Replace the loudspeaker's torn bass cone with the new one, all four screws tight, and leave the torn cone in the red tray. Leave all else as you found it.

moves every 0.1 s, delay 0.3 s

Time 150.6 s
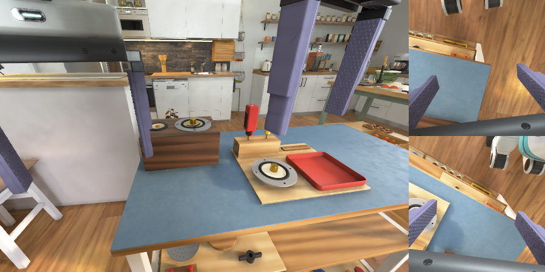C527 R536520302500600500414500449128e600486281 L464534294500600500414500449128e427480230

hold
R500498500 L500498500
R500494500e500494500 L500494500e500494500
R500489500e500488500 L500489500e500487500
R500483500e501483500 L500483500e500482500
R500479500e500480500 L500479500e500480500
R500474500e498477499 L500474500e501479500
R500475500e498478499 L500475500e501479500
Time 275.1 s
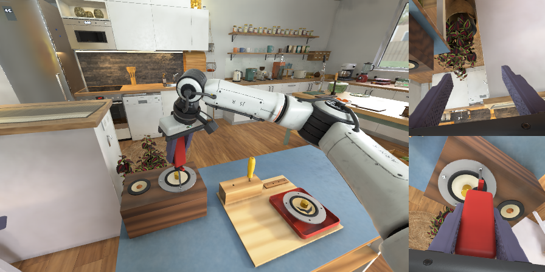C527 R476577364474593528427500432041e565533331 L388575300480564574404500474080e376528179

hold
R500510501
hold
hold
hold
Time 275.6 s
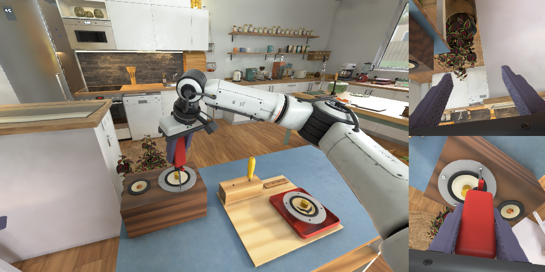C527 R476578364474593528427500432041e565533331 L388575300480564574404500474080e376528179

hold
hold
hold
hold
hold
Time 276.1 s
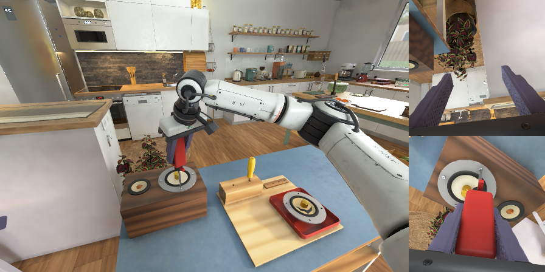C527 R476578364474593527427500431042e565533331 L388575300480564574404500474080e376528179

hold
hold
R500508501500502499500
hold
hold
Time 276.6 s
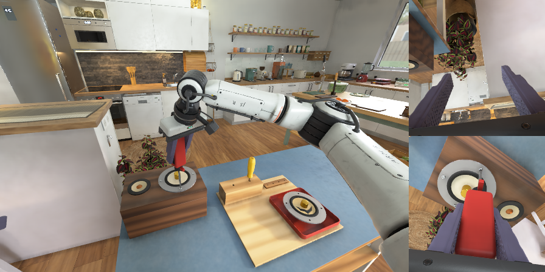C527 R476578364473592527428500431041e565533331 L388575300480564574404500474080e376528179

hold
R500504501500500499500
R500500500500497499500
R500492500
R500482501500499500500
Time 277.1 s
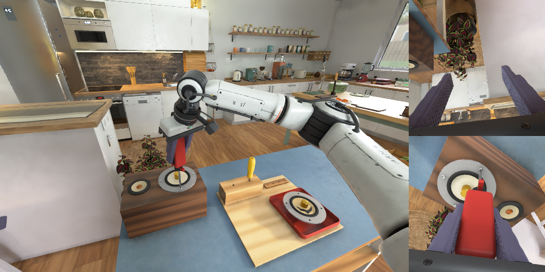C527 R476578364474593527428500430041e565533331 L388575300480564574404500474080e376528179

R499473503500500500500
R497472508500502500500
R492482524500505500500
R487493540500508500500
R486499547501510500500
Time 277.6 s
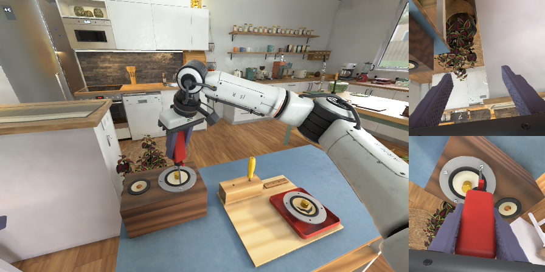C527 R475570365473593526430500429041e562529330 L388575300480564574404500474080e376528179

R485500547501510500500
R486502544501509501500
R488506539502508501500
R493511524502505500500
R498513509
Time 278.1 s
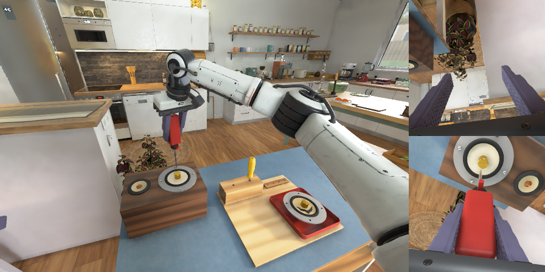C527 R468567387478593528420499440041e541527329 L388575300480564574404500474080e376528179

R500508502
hold
hold
hold
hold
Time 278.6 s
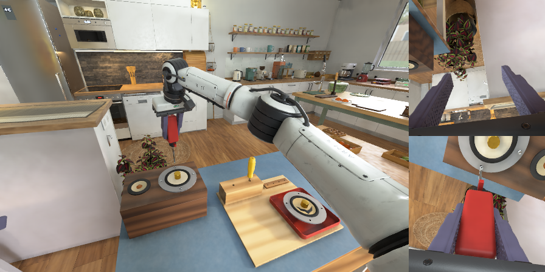C527 R466572395480593531416500445041e535528328 L388575300480564574404500474080e376528179

R499505500
R498511500
R498511500
R500506500
R501504500
R500505500
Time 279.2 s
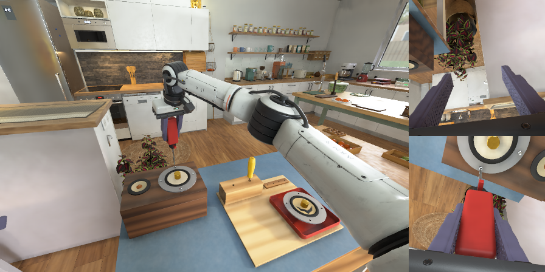C527 R465576395480593531416500445041e536530328 L388575300480564574404500474080e377528179

R500506500
R500509500
hold
hold
hold
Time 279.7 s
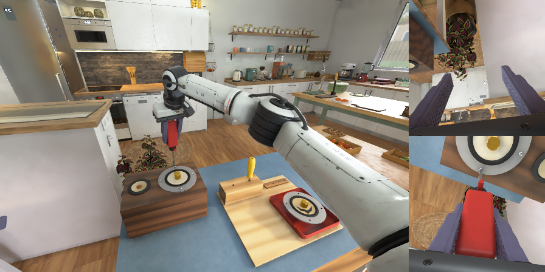C527 R465577396479593532416500445041e536531329 L388575300480564574404500474080e376528179

hold
hold
R500509500
hold
R500510501
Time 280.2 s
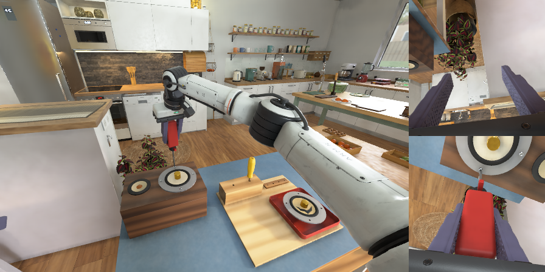C527 R465577396479593532416500445041e536531329 L388575300480564574404500474080e376528179

hold
hold
hold
hold
R500510500
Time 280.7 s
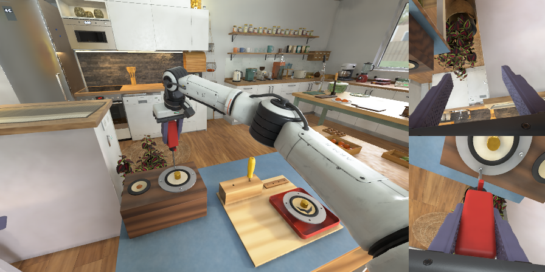C527 R465577396479593532416500445041e536531329 L388575300480564574404500474080e376528179

hold
hold
hold
R500510501
hold
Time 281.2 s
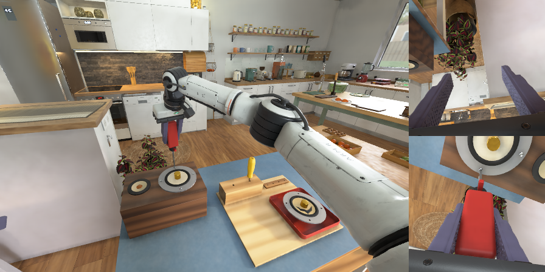C527 R465577396479592532416500445041e537531329 L388575300480564574404500474080e376528179

hold
hold
hold
hold
hold
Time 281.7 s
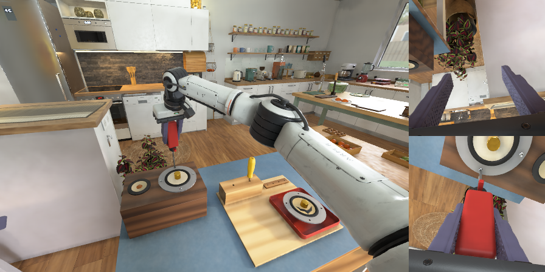C527 R465578396479592532416500445041e537531329 L388575300480564574404500474080e376528179

hold
hold
hold
hold
hold
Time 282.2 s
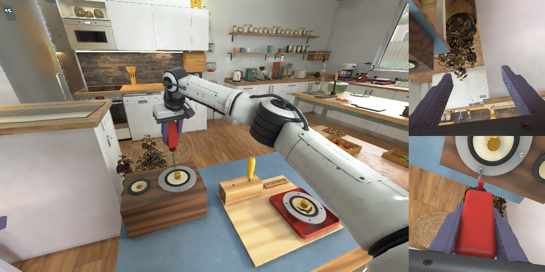C527 R465578396479593532416500445041e537531329 L388575300480564574404500474080e376528179

hold
hold
hold
hold
hold
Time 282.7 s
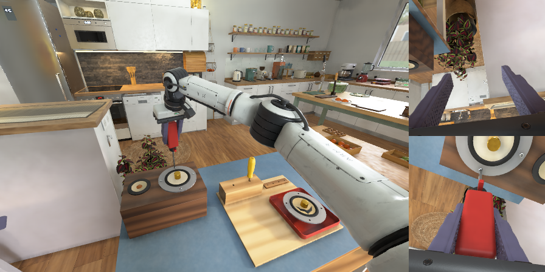C527 R465578396479592531417500444041e537532329 L388575300480564574404500474080e376528179

hold
hold
R499504500499500499500
R499500500499498500500
R499492500500498500500
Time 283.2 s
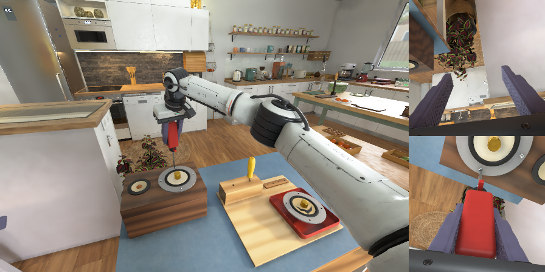C527 R465578396478592531417500444041e537532329 L388575300480564574404500474080e376528179

R501483499500499500500
R506473499
R514476497500501500500
R529488498500504500500
R543500497500506500500
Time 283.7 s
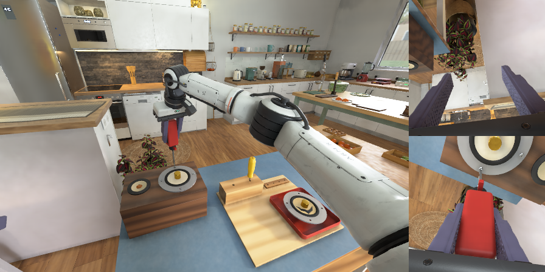C527 R466573395478593530419500442041e537528328 L388575300480564574404500474080e377528179

R551506495500506500500
R551508494499506500500
R548512495499506500500
R547516496499506500500
R546521496499506499500
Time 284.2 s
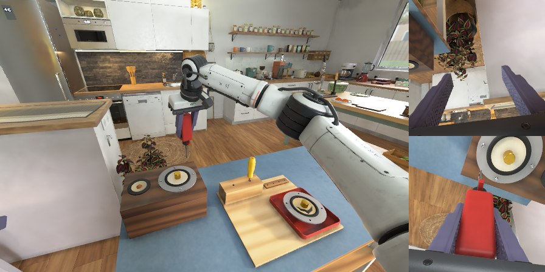C527 R485571394481592533414500449041e560530330 L388575300480564574404500474080e376528179

R545523495499505499500
R544523495499505500500
R543523495500505500500
R542522496500505500500
R539520496499505500500
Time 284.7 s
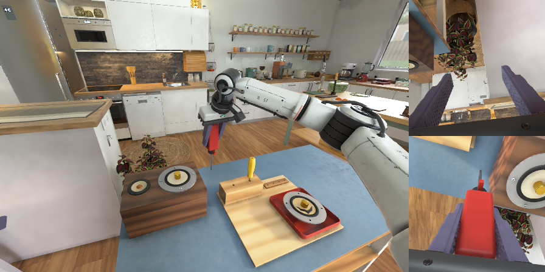C527 R511581391485593534409500458041e584537326 L388575300480564574404500474080e376528179

R529515497499504500500
R517509498500503499500
R508504499
hold
hold
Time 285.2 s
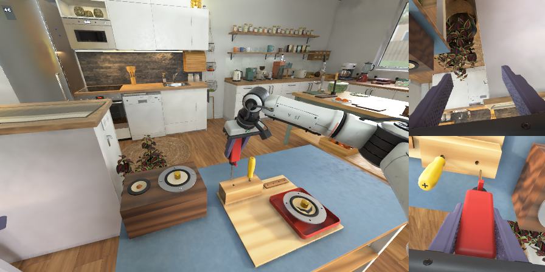C527 R530592390487593535406500466041e597541319 L388575300480564574404500474080e376528179

hold
R499506499
R499515498
R500525499
R500530499
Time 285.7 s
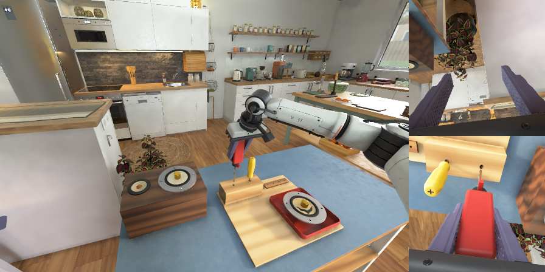C527 R531594390488593535406500467041e597541319 L388575300480564574404500474080e376528179

R499530499e503505499
R500526500e501503499
R500518500
R500511500
R500505500
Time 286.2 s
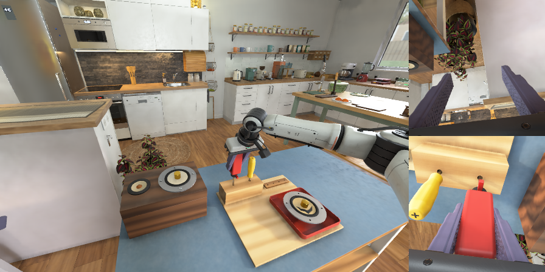C527 R531609389488593535406501467041e598545319 L388575300480564574404500474080e376528179

hold
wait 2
R500500500500500501530
hold
R500499500
hold
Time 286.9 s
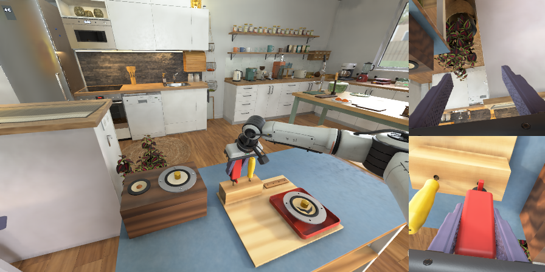C527 R531613389488593535406500467041e598546319 L388575300480564574404500474080e376528179

hold
hold
R501496498
R501489495
R503477491
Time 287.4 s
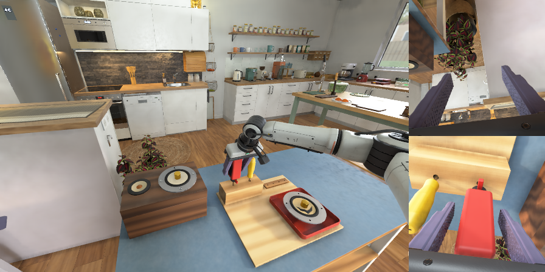C527 R531613390487593535406500467071e598546319 L388575300480564574404500474080e376528179

R505464486
R506455483
R506451482
R506451483
R504451487
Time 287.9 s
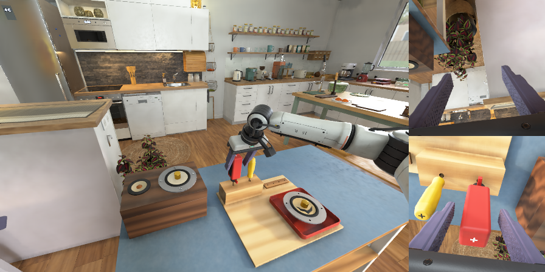C527 R533598384487593536406500467071e602542316 L388575300480564574404500474080e376528179

R502458493
R501470497
R500484499
R500494500
R500499501
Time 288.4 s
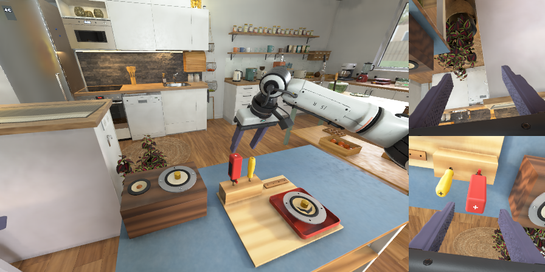C527 R535574378487593535406500467071e603537315 L388575300480564574404500474080e377528179

hold
hold
hold
hold
hold
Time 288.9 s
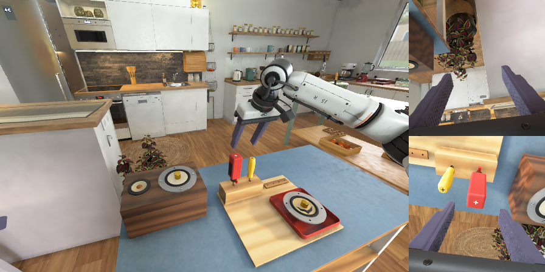C527 R535573378487593535406500467071e602537316 L388575300480564574404500474080e376528179

hold
hold
hold
hold
hold
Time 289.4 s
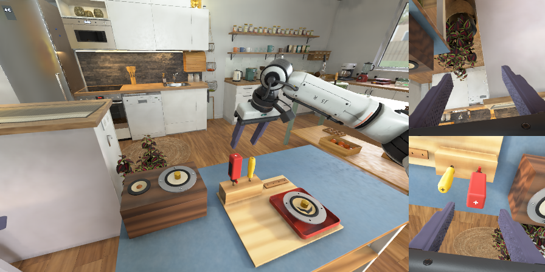C527 R535573378487593535406500467071e602537316 L388575300480564574404500474080e376528179

hold
hold
hold
hold
hold
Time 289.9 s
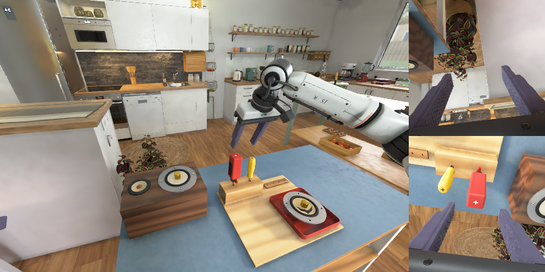C527 R535573378487593535406500467071e602537316 L388575300480564574404500474080e376528179

done
